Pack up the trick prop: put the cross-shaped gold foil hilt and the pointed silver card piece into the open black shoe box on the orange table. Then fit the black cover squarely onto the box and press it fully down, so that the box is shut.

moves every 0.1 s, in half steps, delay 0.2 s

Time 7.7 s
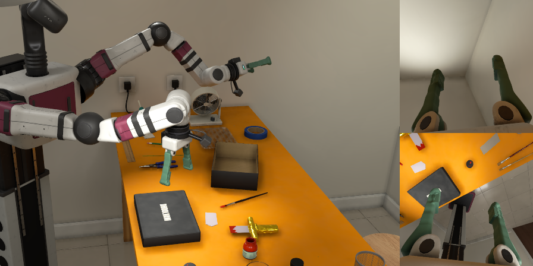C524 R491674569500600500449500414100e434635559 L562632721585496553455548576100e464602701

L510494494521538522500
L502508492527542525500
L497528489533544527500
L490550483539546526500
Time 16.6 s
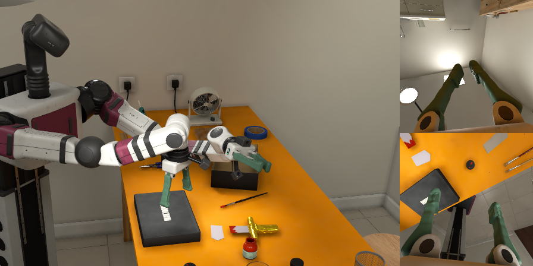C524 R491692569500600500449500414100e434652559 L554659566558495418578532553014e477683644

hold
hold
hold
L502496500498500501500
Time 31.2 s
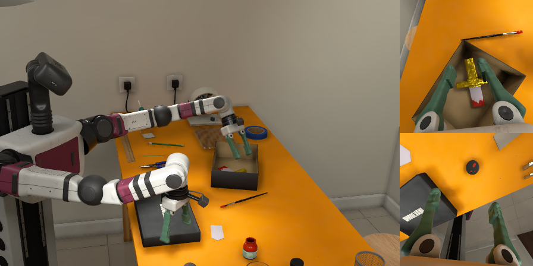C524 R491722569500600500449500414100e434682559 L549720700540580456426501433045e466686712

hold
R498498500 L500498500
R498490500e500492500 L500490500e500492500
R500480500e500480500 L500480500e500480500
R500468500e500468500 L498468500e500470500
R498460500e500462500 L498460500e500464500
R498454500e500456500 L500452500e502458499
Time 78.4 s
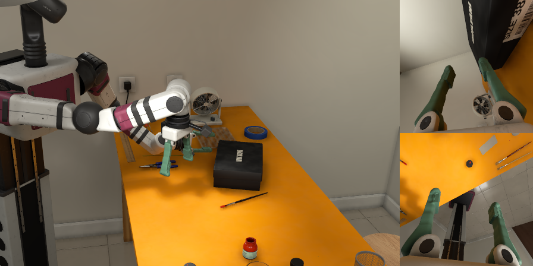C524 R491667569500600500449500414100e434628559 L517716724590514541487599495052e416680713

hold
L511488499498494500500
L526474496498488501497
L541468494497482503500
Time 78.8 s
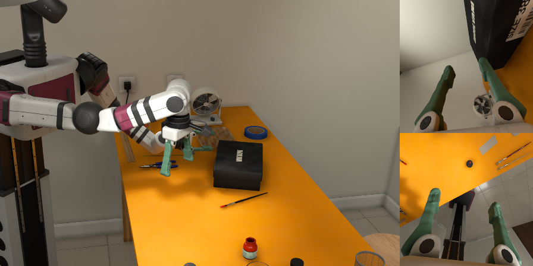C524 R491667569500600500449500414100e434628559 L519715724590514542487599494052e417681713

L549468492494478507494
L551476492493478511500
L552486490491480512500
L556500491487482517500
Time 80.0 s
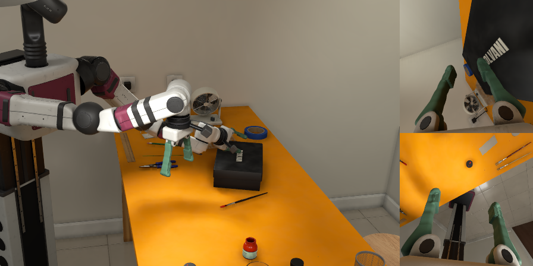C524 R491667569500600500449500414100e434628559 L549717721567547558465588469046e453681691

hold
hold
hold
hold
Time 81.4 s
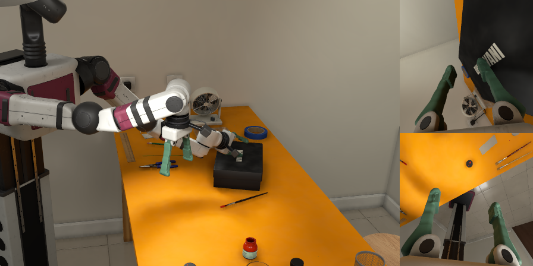C524 R491667569500600500449500414100e434628559 L549721722567547558465588469045e455681688

L500516502
L500520502
L502520500
L502522500
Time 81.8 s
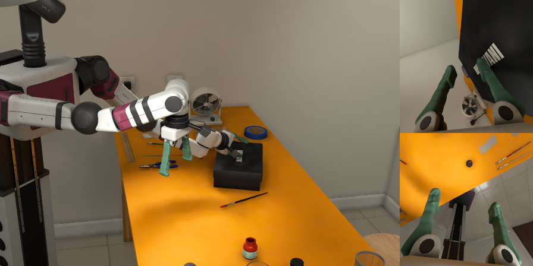C524 R490667569500600500449500414100e434628559 L549722722567546558465589469044e455681688

L501526502
L506508501500500502500
L503506503
hold
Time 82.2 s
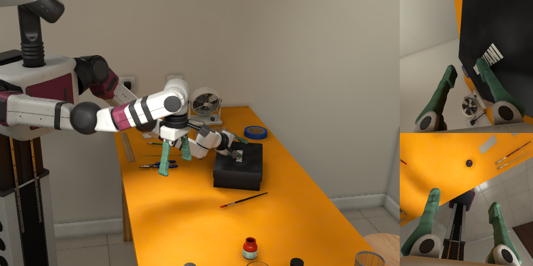C524 R490666569500600500449500414100e434628559 L549722721567546558465589470044e455681687

L501508502498500500500
hold
hold
L500506500
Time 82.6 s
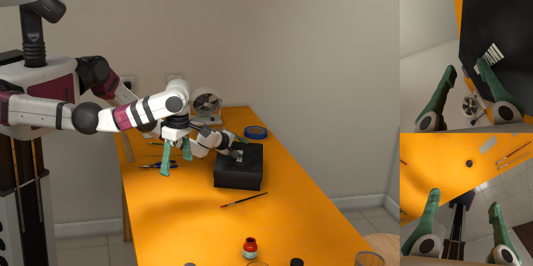C524 R491667569500600500449500414100e434628559 L549722722567546558465589469045e455681688

L500494500
L496476499500500500506
L486460490500500500500
L473452477500500500514
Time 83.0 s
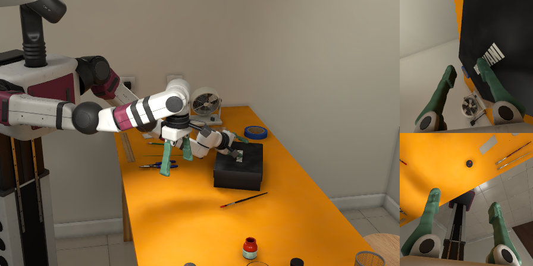C524 R491667569500600500449500414100e434628559 L550721721567547558465588469046e453681690

L463448468
L457446465500500500518
L457446465
L461450468500498502506
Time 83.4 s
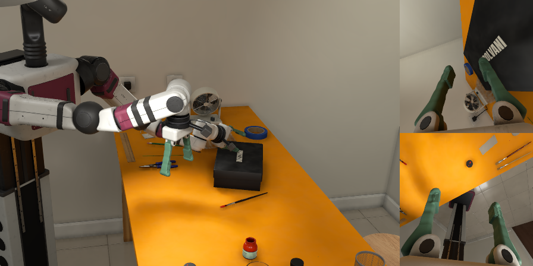C524 R491667569500600500449500414100e434627559 L543710716567547558465588469060e446683696

L471462474
L482474483
L490486491
hold
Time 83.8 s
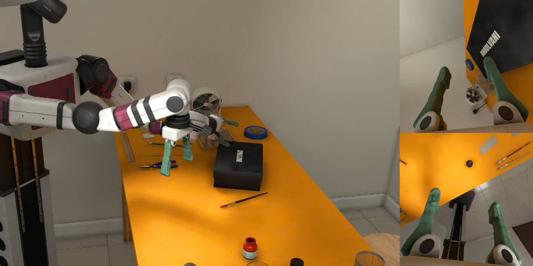C524 R491667569500600500449500414100e434628559 L535700710566548558464588468070e443683699

hold
hold
hold
hold
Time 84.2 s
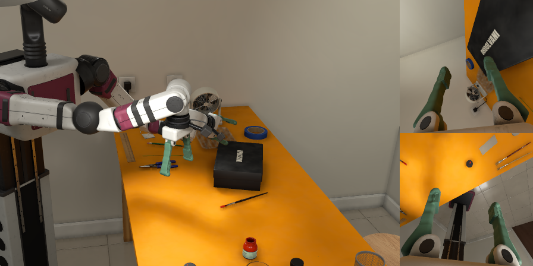C524 R491667569500600500449500414100e434628559 L535699709566548558464588468070e443683699

hold
hold
hold
hold
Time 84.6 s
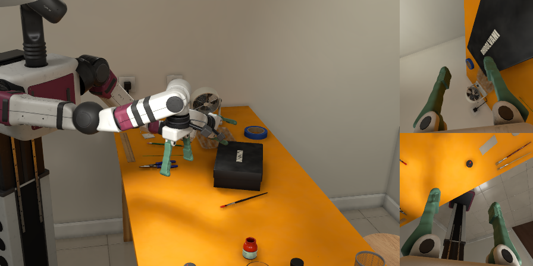C524 R491667569500600500449500414100e434628559 L535699709566548558464588469070e443683699

hold
hold
hold
hold
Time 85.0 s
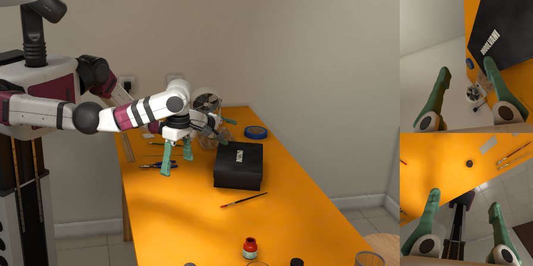C524 R491667569500600500449500414100e434628559 L535699709566548558464588469070e443683699

done
